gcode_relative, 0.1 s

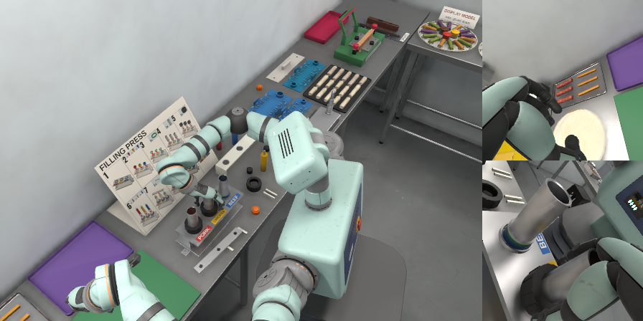R 411 -35 118, -2 -1 -100, -97 -22 3, 62, tips 13 1 105, 20 76 106, 6 76 105. L 452 440 334, 0 0 -100, -97 -26 0, 21, tips 14 -16 90, 14 -62 92, 5 -37 63. Base. Camera 34 626 1181, 25 -62 -75, -93 -37 0

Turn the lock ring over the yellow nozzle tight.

T1 G91 G1 X-0.5 Y0.4 Z0.4 A-0.3 B0.3 C11.2 S61.1
T2 G91 G1 X-0.3 Y0.3 Z0.0 A0.0 B0.0 C0.0 S20.6
